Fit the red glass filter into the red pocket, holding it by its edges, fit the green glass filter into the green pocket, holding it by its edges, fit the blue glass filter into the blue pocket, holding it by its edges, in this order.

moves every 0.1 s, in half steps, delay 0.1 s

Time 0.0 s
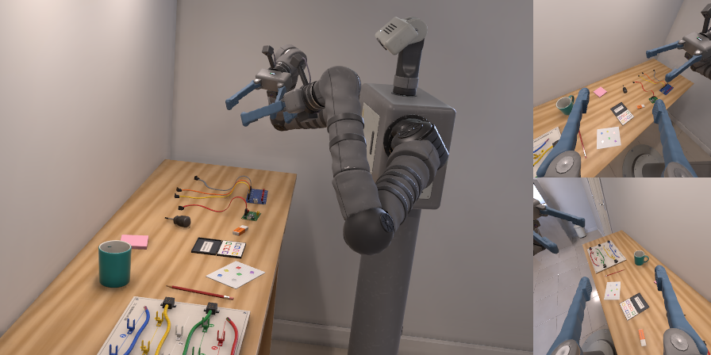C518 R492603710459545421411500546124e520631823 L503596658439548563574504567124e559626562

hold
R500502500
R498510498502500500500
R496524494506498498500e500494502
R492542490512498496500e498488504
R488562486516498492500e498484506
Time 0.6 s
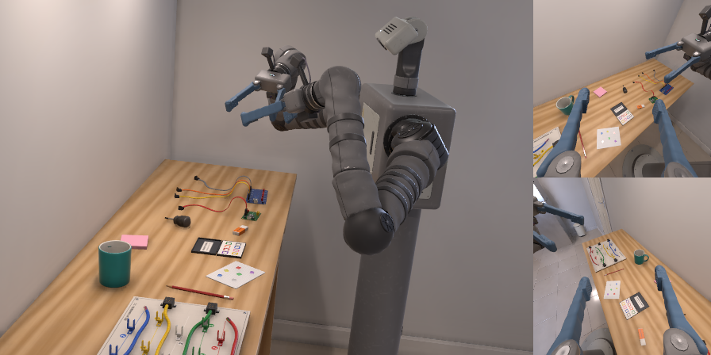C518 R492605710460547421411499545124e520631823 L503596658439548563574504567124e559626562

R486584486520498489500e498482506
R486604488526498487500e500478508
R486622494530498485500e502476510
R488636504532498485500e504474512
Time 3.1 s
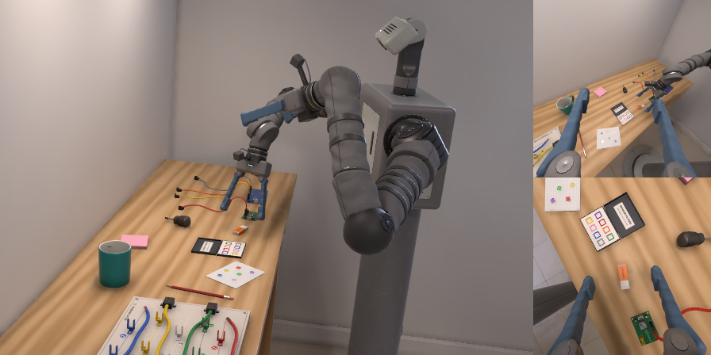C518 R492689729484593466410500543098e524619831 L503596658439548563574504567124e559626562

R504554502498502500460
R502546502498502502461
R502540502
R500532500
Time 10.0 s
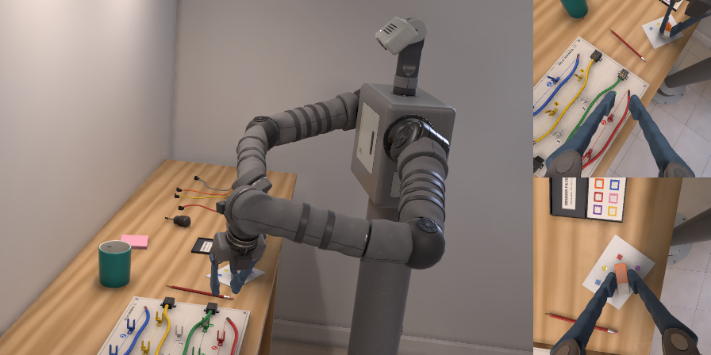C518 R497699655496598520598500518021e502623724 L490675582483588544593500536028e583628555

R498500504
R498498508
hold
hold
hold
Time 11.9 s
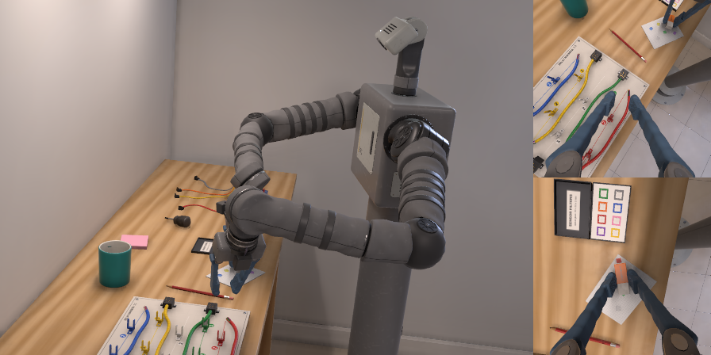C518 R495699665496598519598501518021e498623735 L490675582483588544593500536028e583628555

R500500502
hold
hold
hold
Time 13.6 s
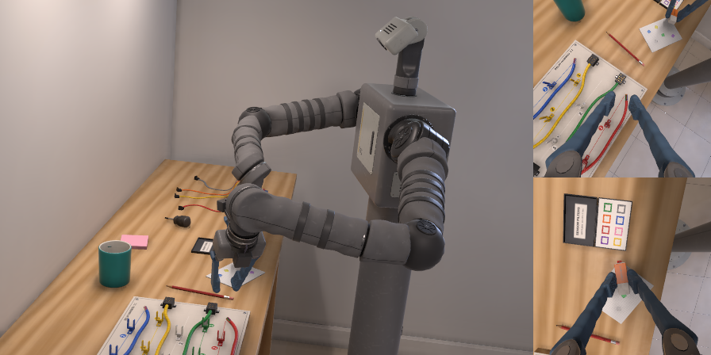C518 R495693670495598519598501521021e496619741 L490675588483588544594500535028e583629556

R498462632500480498500 L506518638500508500500e471550523
R498470638500480498500 L508520640500508500500e465554529
R500476642502478498500 L506520642500506500500
R500480642502478498500 L506520642500508500500
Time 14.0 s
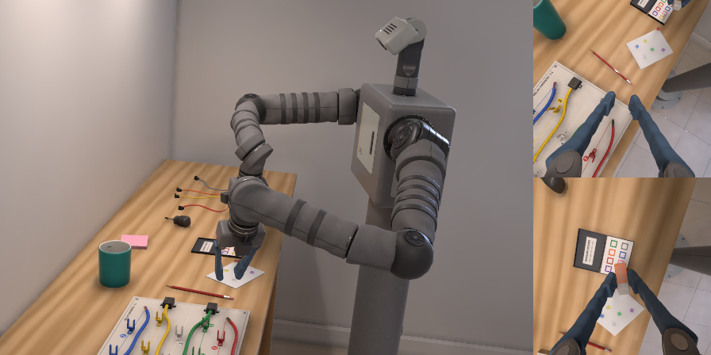C518 R494687687493598517595501530021e492613762 L490678607485589544595500531028e579637559

R500482642502478498500 L506520642500508500500
R498484642502480498500 L506522640500508500500
R498486642502480498500 L506522640500508500500e439554554
R500488642502480498500 L506524640500508500500e436556562
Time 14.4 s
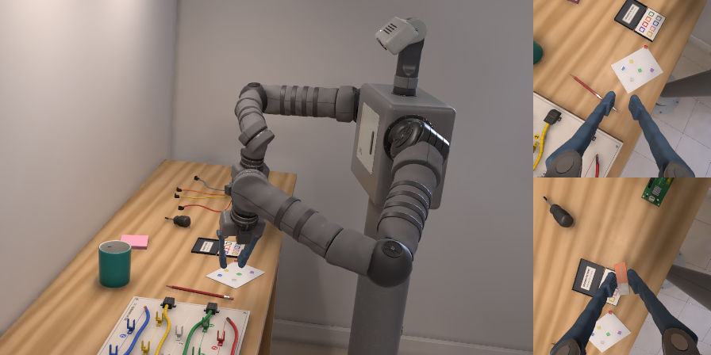C518 R493683713491598516590501543021e495609785 L491682633487589544596500527028e570645565

R500488640502480498500 L506526640500508500500
R500490630500480498500 L506530640500506500500
R499492616500482498500 L506532638500506500500
R499494592500486500500 L505534626500506500500
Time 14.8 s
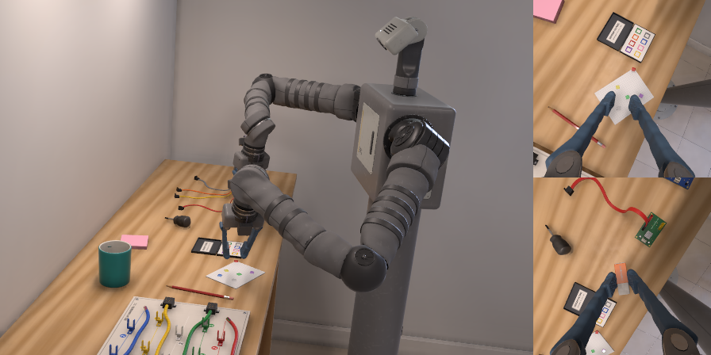C518 R493681735490598515585501553021e504605808 L492686655490589544597500523028e560653575

R500496570502490500500 L505536610500506500500e456542569
R499498542 L504538582
L504538558500504500500
R500500508 L503532532
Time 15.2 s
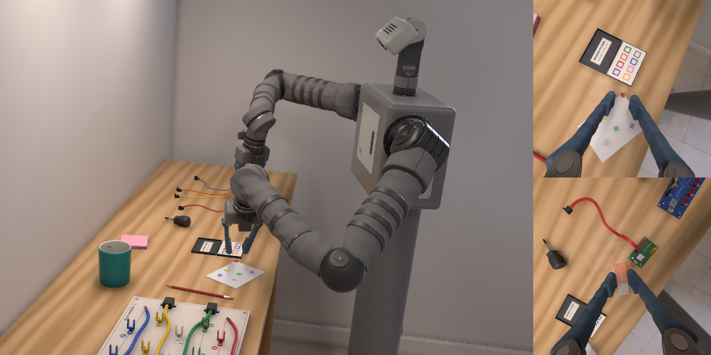C518 R492680748489598514581500558021e512603821 L492692674491589544598500520028e552660586

R500498502500500500500 L502526514
L500520504
L500514500
L498508500
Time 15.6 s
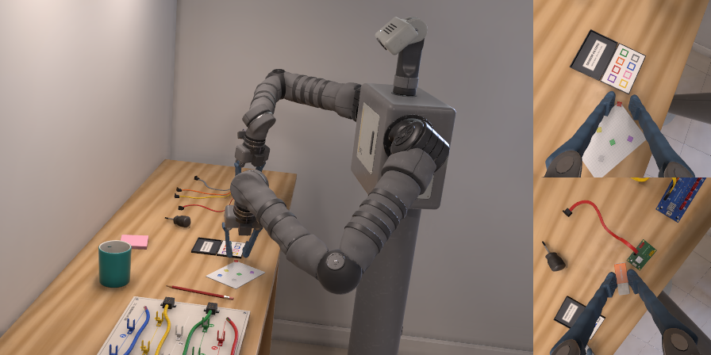C518 R492680749489598515581500559021e513603821 L493697678492589544598500519028e551662589

L500504500
hold
hold
hold
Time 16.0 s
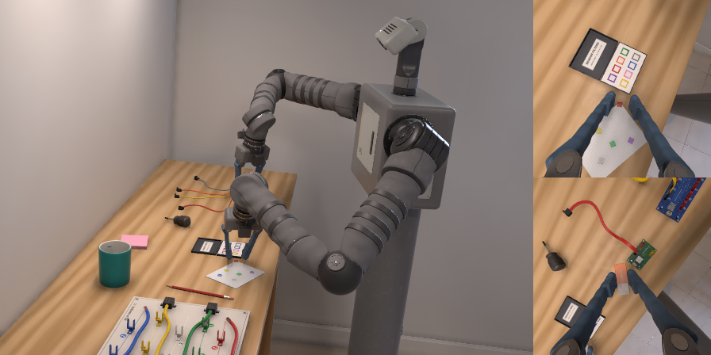C518 R492680749489598514581500559021e513603821 L492698678492589545598500519028e552663589

L496502502500500500485
L492506506
L492510506
L494512504
L498510502
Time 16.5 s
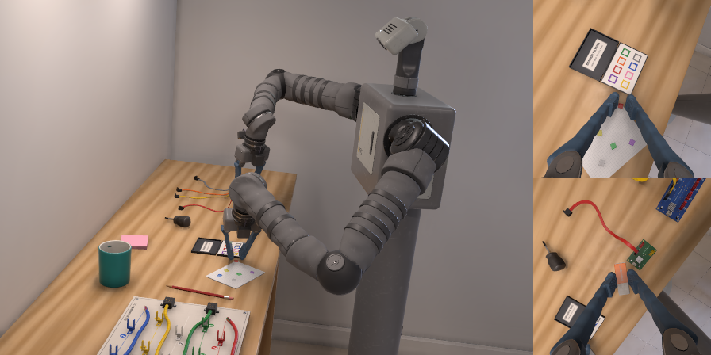C518 R492680749489598515581500559021e513603821 L492699679492589544598500518013e551663590

L498508502
L500506502
L500506500
L500506500
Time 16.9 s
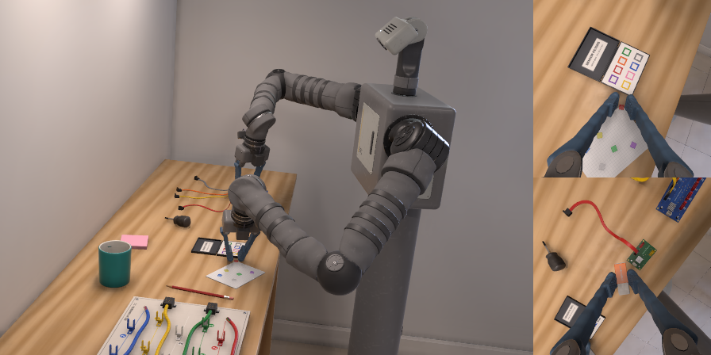C518 R492680749489598514581500559021e513603821 L491700679492589544598500519013e551664591

L500506500
hold
hold
L500504500500500500496
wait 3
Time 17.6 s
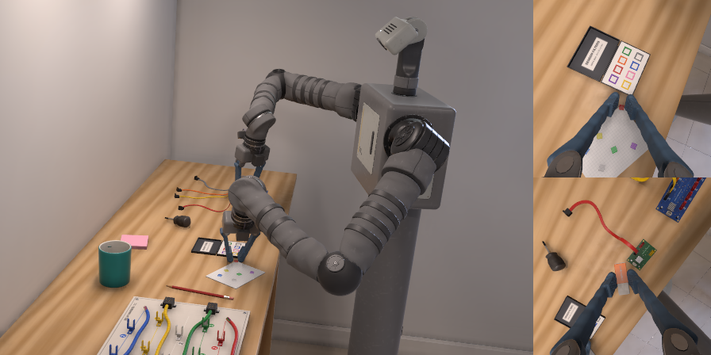C518 R492680749489598514581500559021e513603821 L491701679492589545598500519013e552664591

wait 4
L500500500
hold
hold
L500498500500500500504
hold
hold
hold
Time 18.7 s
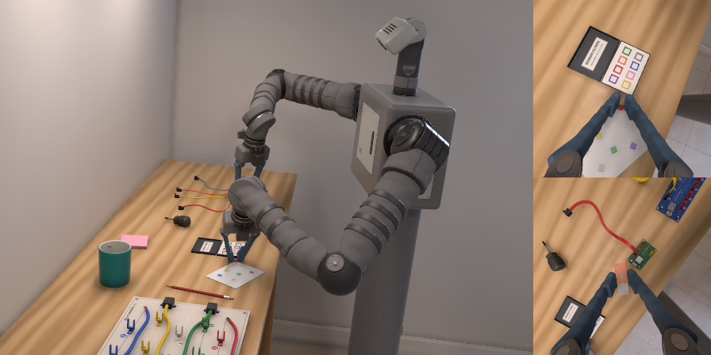C518 R492680749489598514581500559021e513603821 L491701679492589544598500519008e552664591

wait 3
L500502500
L500504500
hold
hold
L500504500500500500497
hold
L500504500500500500497
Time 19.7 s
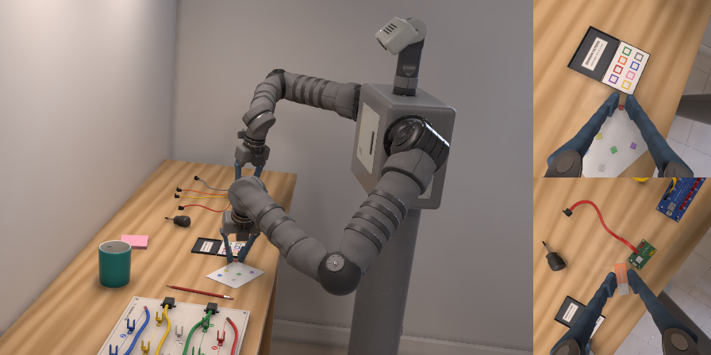C518 R492680749489598514581500559021e513603821 L491701679492589545598500519012e552664591

L500504500500500500497
L500504500500500500497
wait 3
L500498500
L500494500
L500490500
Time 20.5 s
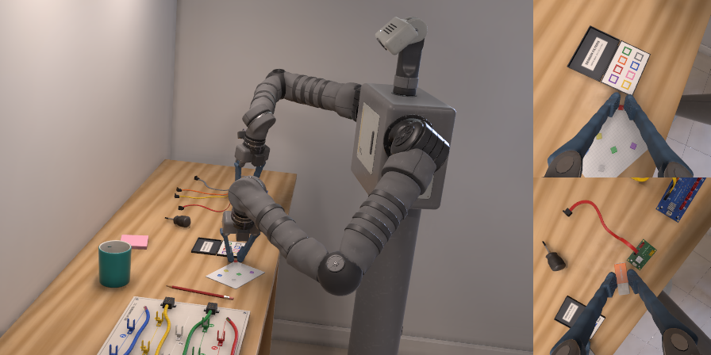C518 R492680749489598514581500559021e513603821 L491701679492589545598500519009e552664591

L500484498
L500484496
L500486496
L500490496
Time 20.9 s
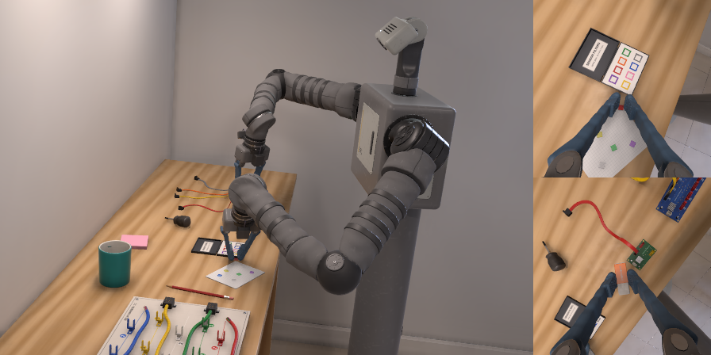C518 R492680749489598514581500559021e513603821 L491699679492589545598500519009e551663590

hold
hold
hold
hold
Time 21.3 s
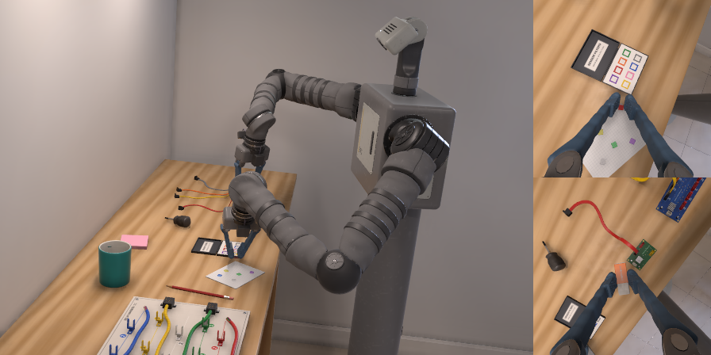C518 R492680749489598514581500559021e513603821 L491698678491589545598500519009e551662590

L498496502500486500500
L494492504500470500500
L490488512500458500500e500500500
L487486518500452500500e488488496
L485486524500450500500e474476497
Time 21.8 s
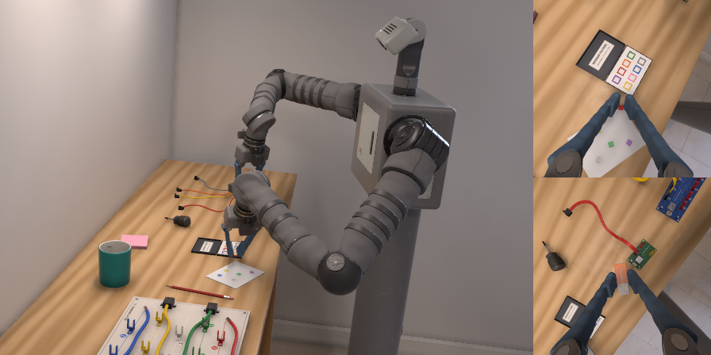C518 R492680749489598514581500559021e513603821 L491697679486589543595500531009e552663590

L483488526500448500500e468474501
L483490528500448500500e462472507
L481494529500448500500e456470511
L481494529502448500500e450466515
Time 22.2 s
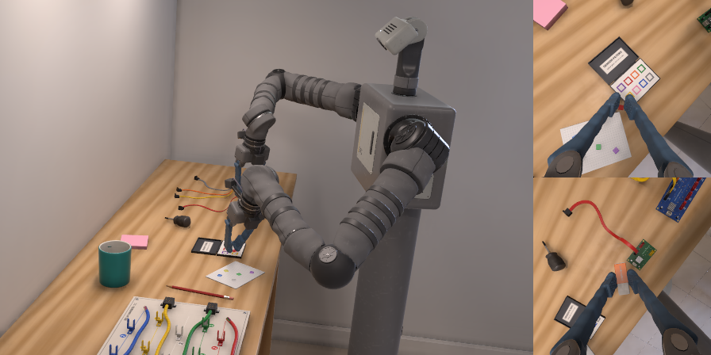C518 R492680749489598515581500559021e513603821 L488695683475589537583500556009e547659590

L481496531502448500500e438446516
L481496531500448500500e422420516
L481498529500448500500e411396520
L481502527500446500500e409386531
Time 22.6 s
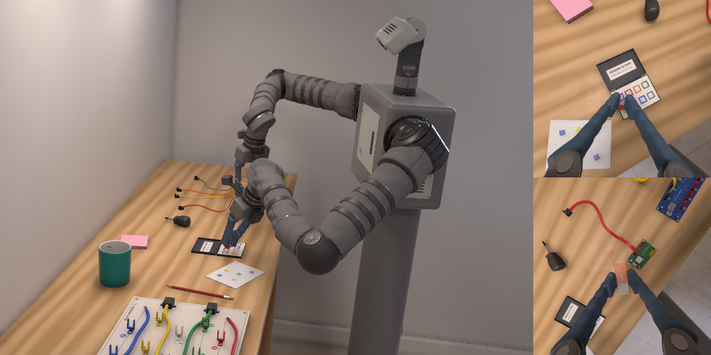C518 R492680749489598515581500559021e513603821 L485694688465589529563500578009e537651592

L483506524500446500500e413390542
L487508520500448500500e423400552
L488510514500450500500e436414558
L490510508500452500500e448428555
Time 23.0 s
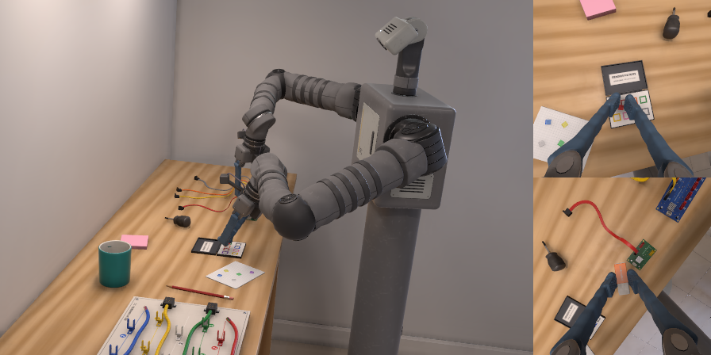C518 R492680749489598515581500559021e513603821 L482695692458589517537500593009e523634599

L494510502500456500500e459444551
L496512500500468500500e473460539
L500514500e483474524
L500514500e490482514
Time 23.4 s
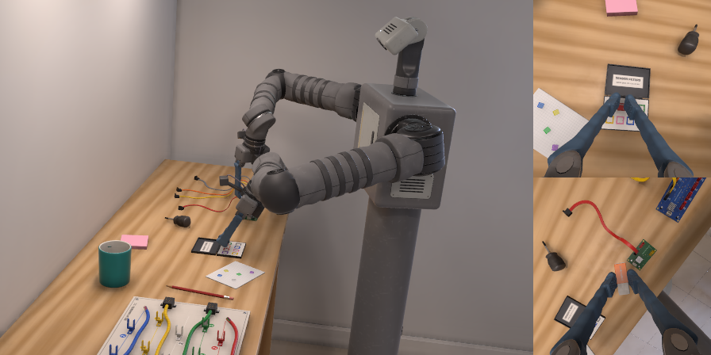C518 R492680749489598515581500559021e513603821 L481697693455589506513500599009e515624607

L500514500e494488508
Le496492504
hold
hold
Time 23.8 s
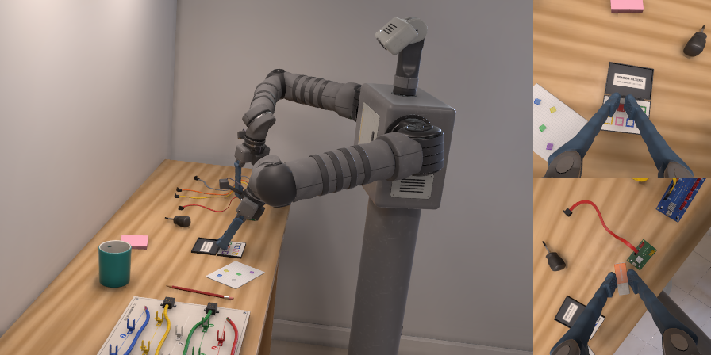C518 R492680749489598514581500559021e513603821 L480699693454589505510500599009e514622609

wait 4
L500500502500500498500e498494502
Le496488504
L500500502
hold
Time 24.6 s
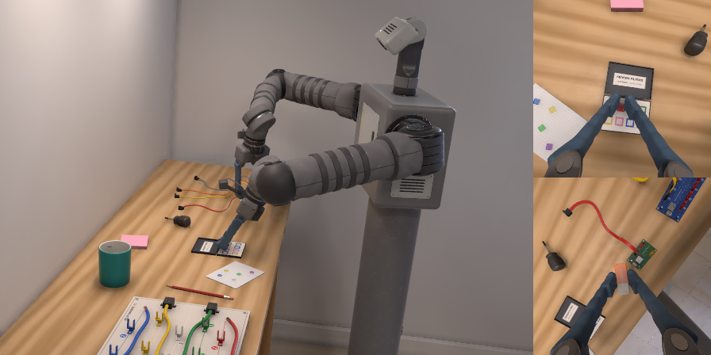C518 R492680749489598515581500559021e513603821 L481699693455589505510500599009e514621609

hold
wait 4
L500500500500500500504
hold
hold
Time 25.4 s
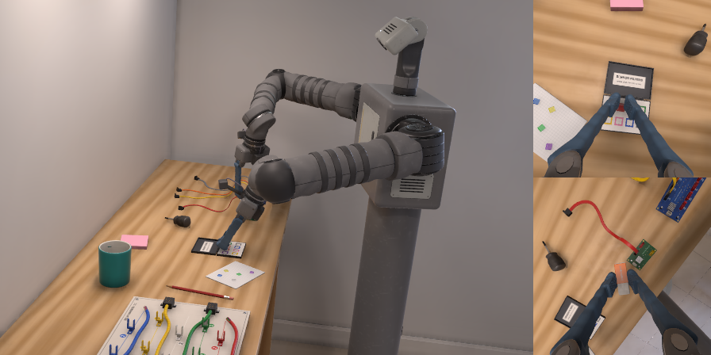C518 R492680749489598514581500559021e513603821 L481699693455589505511500599009e513620609

hold
L500498500
L500494500e496484502
L500488500500500500511e494474502
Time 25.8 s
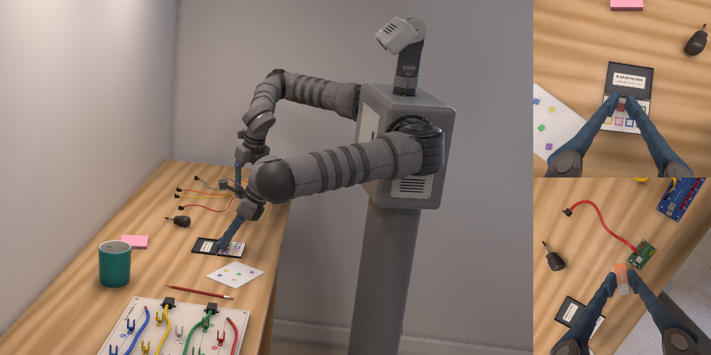C518 R492680749489598514581500559021e513603821 L481699693455589505511500599013e513620609

L500486500e494468504
L502490500e494470504
L500492500e494472504
Le496478504
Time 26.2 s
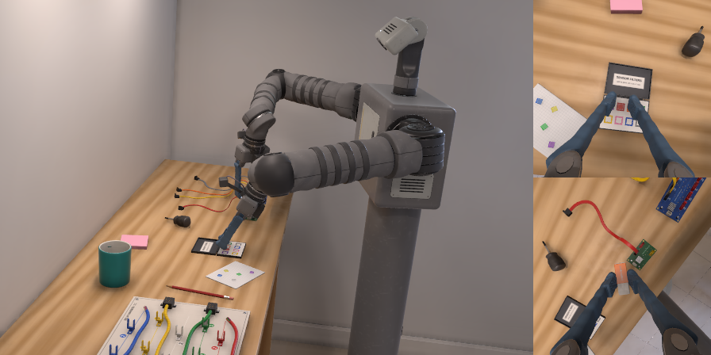C518 R492680749489598515581500559021e513603821 L481697693455589505511500599024e512616610

hold
hold
hold
L502482490500506500504
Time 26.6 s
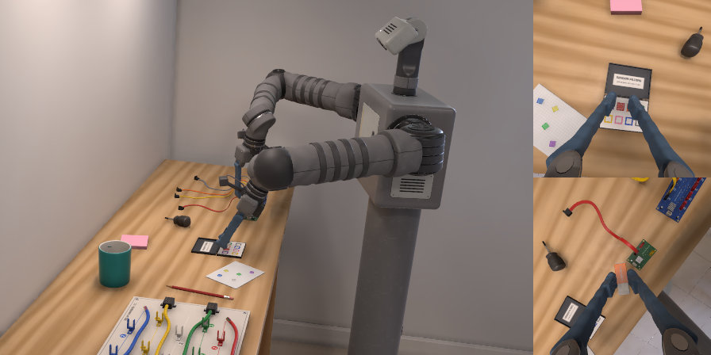C518 R492680749489598514581500559021e513603821 L481697693455589505511500599024e512613611

L501464476500512500500
L502450444500522500500
L504446414500528500500
L505450390502534500500
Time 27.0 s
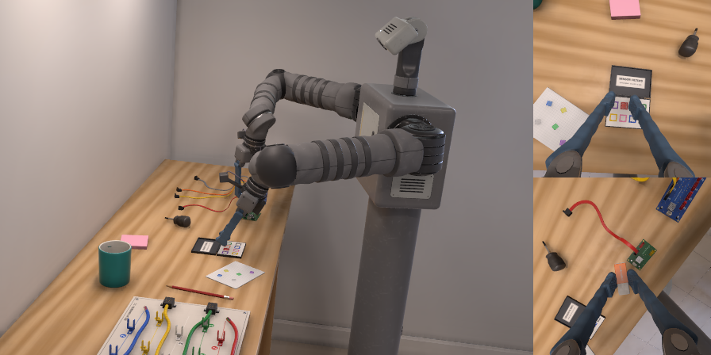C518 R492680749489598514581500559021e513603821 L481692690456589507516500599028e514610605

R500500496 L507458378502536500500e598462353
R501502478500502500500 L508466372502536500500e612466357
R501502456500506500500 L508470370500536500500
R502504422500510500500 L508474368500536500500
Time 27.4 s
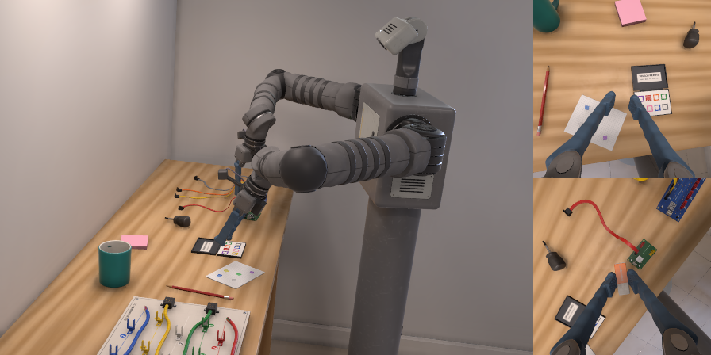C518 R492680748489598514581500558021e512603821 L482685671458589516535500594028e528604582

R501504396500514500500 L508478368500538500500
R503506376500516500500 L508480368502538500500
R504506366500516500500 L506480366502538502500
R504506364498516502500 L508482366502536502500e624490439
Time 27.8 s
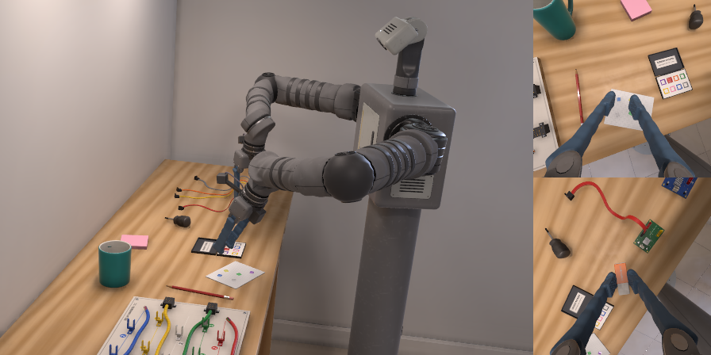C518 R493681734491598515585500553021e503605807 L484681650462589525554500584028e549600564

R504506364498518502500 L508484366500536502500
R504508364498518502500 L508484366500536500500
R504510364498518500500 L508486366500538500500
R504508362498516500500 L508488366500538500500
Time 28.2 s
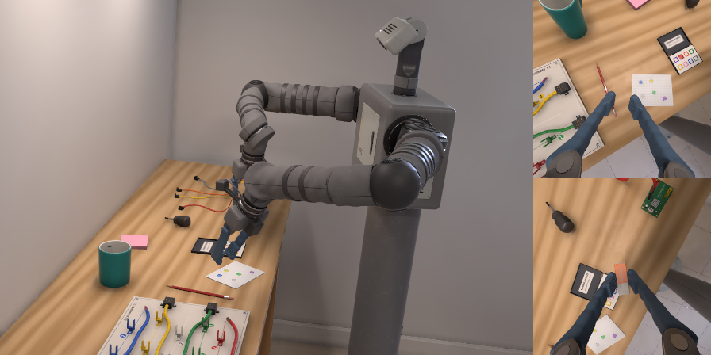C518 R494682712492598516590500544021e494608784 L485678628467589532569500572028e569599555

R504510364498516500500 L508488366500538502500
R504512364498516502500 L508488366500538502500
R504512364498518502500 L508490368500538502500
R504514364498518502500 L509492378500536500500
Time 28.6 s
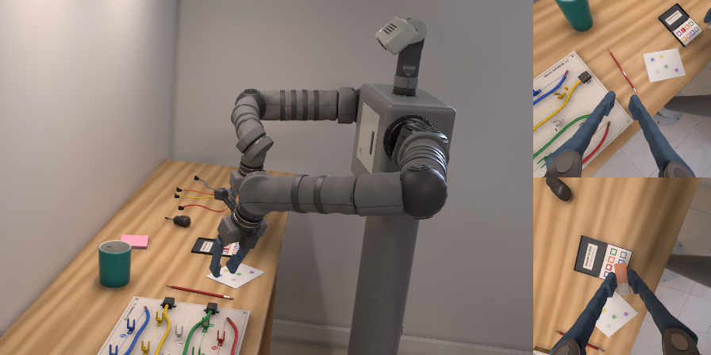C518 R495683692494598517593499536021e492612762 L486677609473589538581500558028e580601553

R504516364498518502500 L507492392500532500500
R504520366498518502500 L506494412500526500500
R504522368498516502500 L504494434500518500500
R505526378498516502500 L503498460500512500500
